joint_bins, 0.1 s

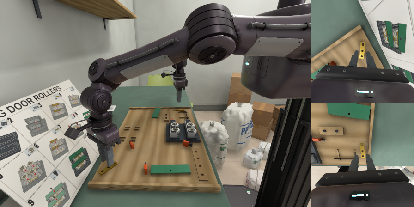R joints 119 58 -129 124 -71 5 -35, 391 -255 903, 0 0 -100, 10 -99 0, 23. L joints 96 11 -132 41 -65 34 -1, 656 217 868, 0 0 -100, 81 -59 0, 24. Torso joints 708. Base. Camera 459 624 1221, 7 -93 -36, -100 -7 -4

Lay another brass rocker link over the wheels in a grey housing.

128 128 128 128 128 128 128 53 125 127 128 125 130 127 128 55 128 128 128 128
